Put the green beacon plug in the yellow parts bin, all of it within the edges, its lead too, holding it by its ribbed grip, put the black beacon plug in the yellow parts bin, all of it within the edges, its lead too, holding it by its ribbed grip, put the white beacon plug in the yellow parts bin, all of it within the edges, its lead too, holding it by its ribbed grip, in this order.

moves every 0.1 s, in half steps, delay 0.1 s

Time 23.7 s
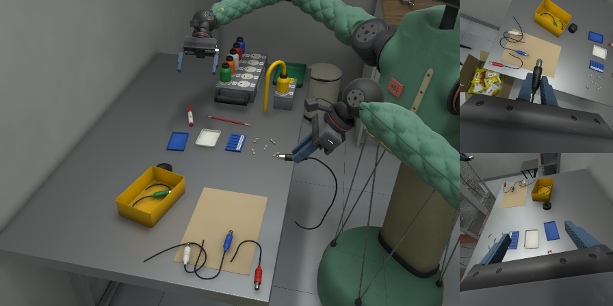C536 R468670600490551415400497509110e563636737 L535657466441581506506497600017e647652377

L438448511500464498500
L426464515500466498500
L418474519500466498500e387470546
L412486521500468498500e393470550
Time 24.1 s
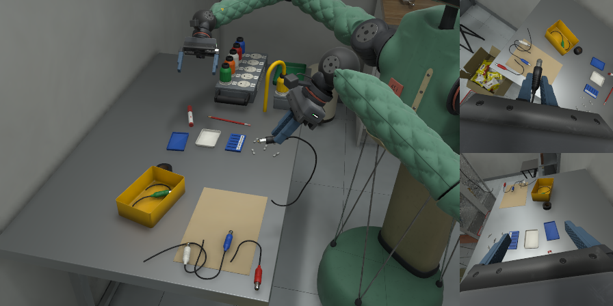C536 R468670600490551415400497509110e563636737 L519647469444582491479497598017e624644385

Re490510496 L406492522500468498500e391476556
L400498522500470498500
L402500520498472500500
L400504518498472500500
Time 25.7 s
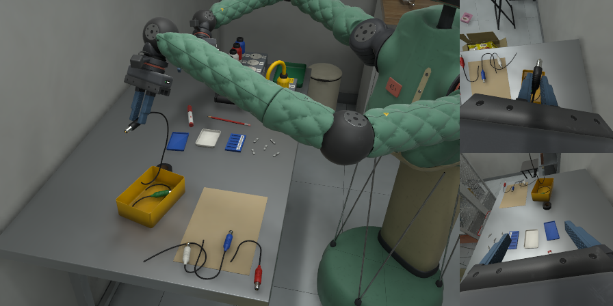C536 R468670600490551415400497509110e563635737 L436648484473585455415501553017e559629449

L478500502500494502500
L490500498
hold
L504496498
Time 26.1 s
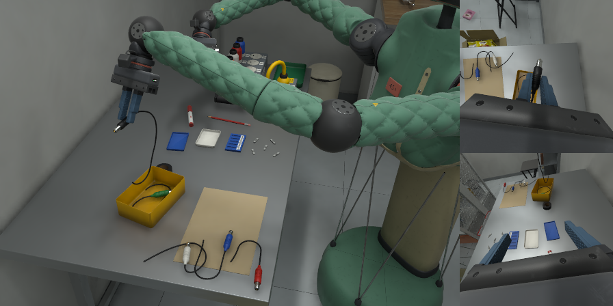C536 R468670600490551415400497509110e563635737 L431648485474585454413500550017e557629453

hold
hold
hold
hold
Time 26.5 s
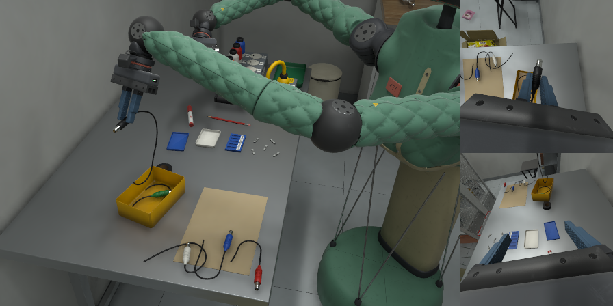C536 R468670600490551415400497509110e563635737 L431648485474585454413500550017e557629453

hold
hold
L504500486494500504500
L502506476488500508500
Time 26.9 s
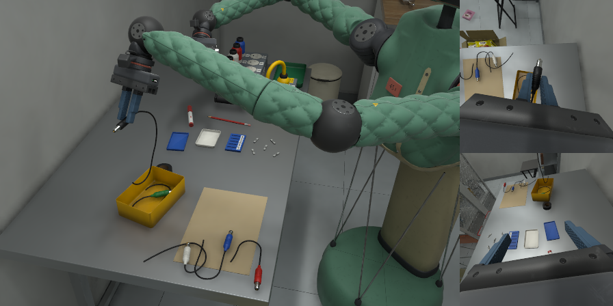C536 R468670600490551415400497509110e563635737 L431648484473584453413500550017e557629453

L492528480490504508500
L480554488492508504500
L476572498494512504500
L478578504496514504500
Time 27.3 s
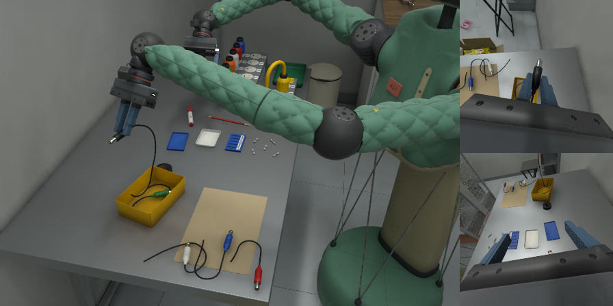C536 R468670600490551415400497509110e563635737 L427659481467579449416500554017e558634451

L486584506496518504500
L494582508496522504500
L504580508498522504500
L510582510498524502500
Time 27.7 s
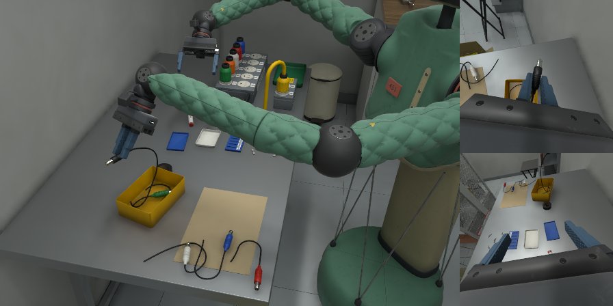C536 R468670600490551415400497509110e563635737 L425678483458577452425500566017e559644446

L516584510498524502500
L518582512500524500500
L522580510502524498500
L526582512504524496500
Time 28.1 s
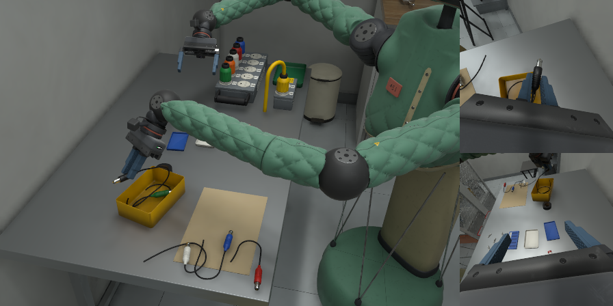C536 R468670600490551415400497509110e563635737 L428697485450577460438501579017e564655439

L526574510506520494500
L526568510508516492500
L522560508508512490500
L518548506506510490500
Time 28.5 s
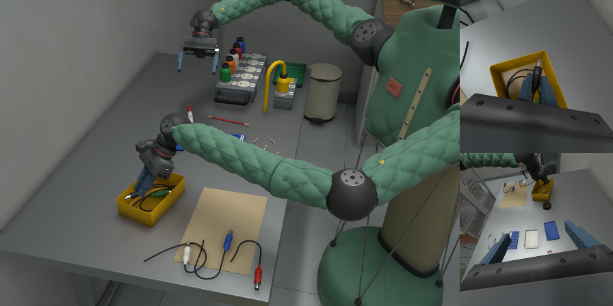C536 R468670600490551415400497509110e563635737 L433713488450581470449500586017e567664434

L514538504504506490500
L510524502504504494500
L508512500502502496500
hold
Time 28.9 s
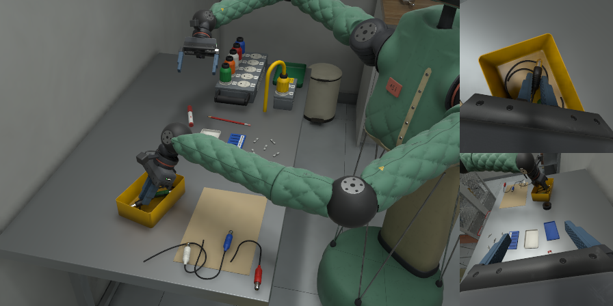C536 R468670600490551415400497509110e563635737 L435719488453585474452500588017e568667434

hold
hold
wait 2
L500496500
hold
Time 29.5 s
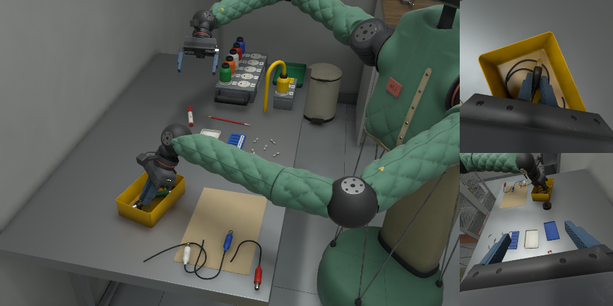C536 R468670600490551415400497509110e563635737 L435720488453585474452500588017e568667434

hold
hold
L504496498500500500513
hold
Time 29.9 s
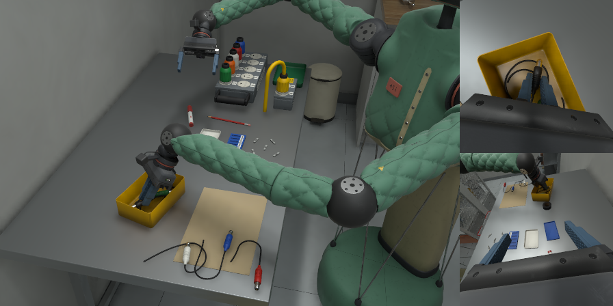C536 R468670600490551415400497509110e563635737 L435719488453585474452500588017e568667434

hold
L502496500
L502486500
L502468500
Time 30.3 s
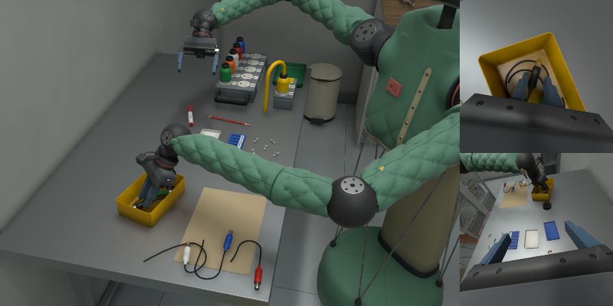C536 R468670600490551415400497509110e563635737 L435719488454585474452501588030e568667434

L504450500
L504434500
L504436498
L502452498
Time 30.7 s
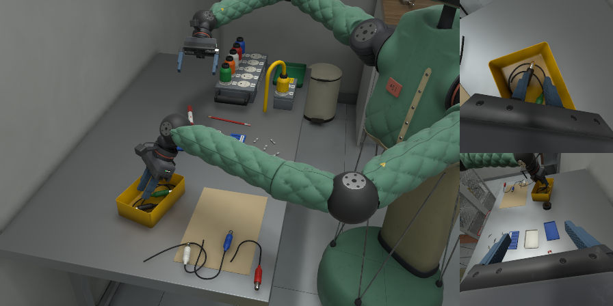C536 R468670600490551415400497509110e563635737 L435708488453585474452500588030e567661433

L502470498
L502484500
hold
hold
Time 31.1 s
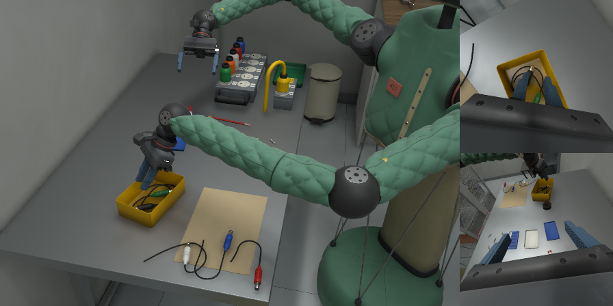C536 R468670600490551415400497509110e563635737 L435703488454585474452501588030e567659433

hold
L510496490500494502500
L518494478500486502503
L529490466498478502500
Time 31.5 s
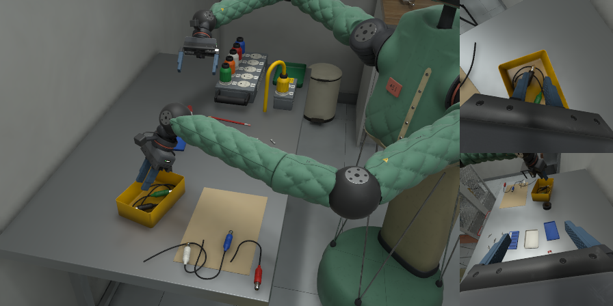C536 R468670600490551415400497509110e563635737 L436703486454584472448500585030e568659432

L535488459498470502504
L537488455498466502500
L539490453496466502500
L539490453496466502500
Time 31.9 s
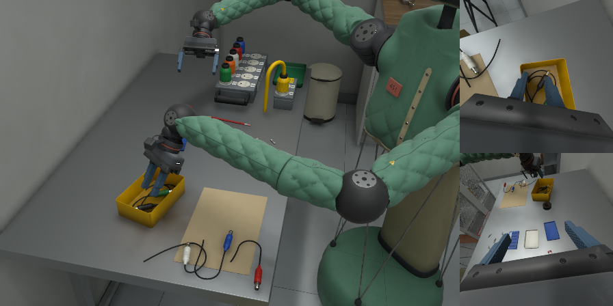C536 R468670600490551415400497509110e563635737 L444701477461583460429501571034e571658428

L539488455498466502503
L539488455498464502500
L539488455496466500500
L541490457496466500500
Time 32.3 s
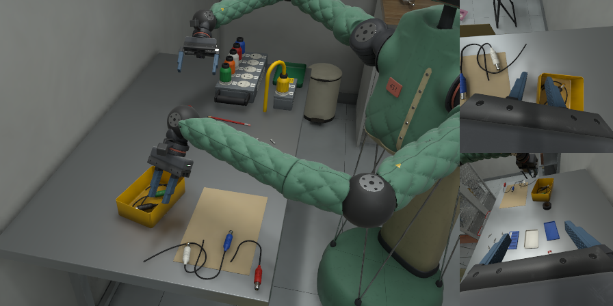C536 R468670600490551415400497509110e563635737 L452699467472582449413501550037e573658425

L541490455496466502503
L541494453496466502500e504502496
L543496451498466502500e502482494
L547502447498466502500e504464490
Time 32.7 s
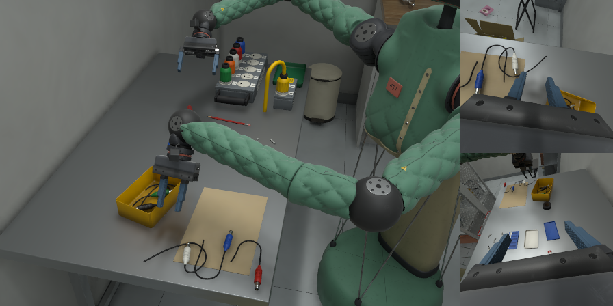C536 R468670600490551415400497509110e563635737 L460699456485580442403500526040e576656421

L547510445496466502500e508452488
L543534445498476500500e508470488
Re486512494 L535550451500486500500e512506488
L525546462
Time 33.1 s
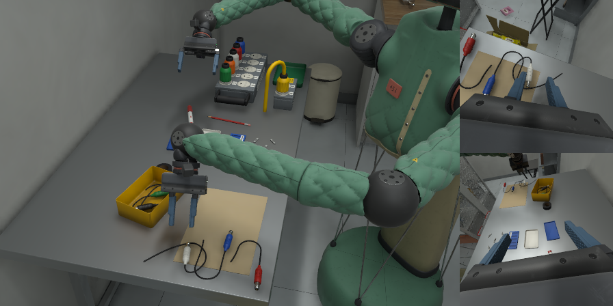C536 R468670601490551415400497509110e563636737 L469706445495579438400500508040e581650415

L514532476
L508516490
hold
hold
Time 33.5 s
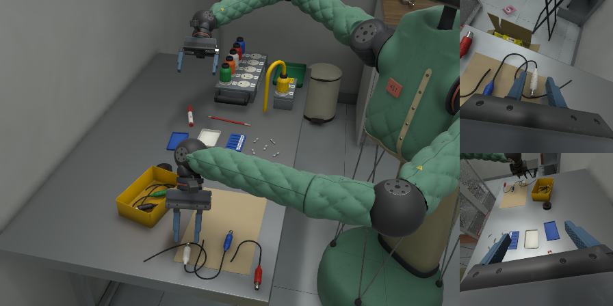C536 R468670600490551415400497509110e563635737 L470711442495579439400500507040e583652413

hold
L502514492500498500488
L502532486500496500500
L502542484
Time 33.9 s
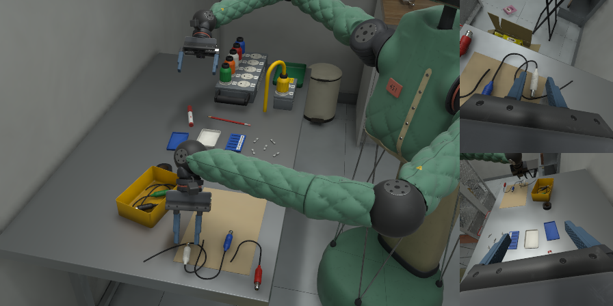C536 R468670600490551415400497509110e563635737 L470714441496579438400500506039e583654414

L502536488500498500500
L502528492
L504520496
L504510498
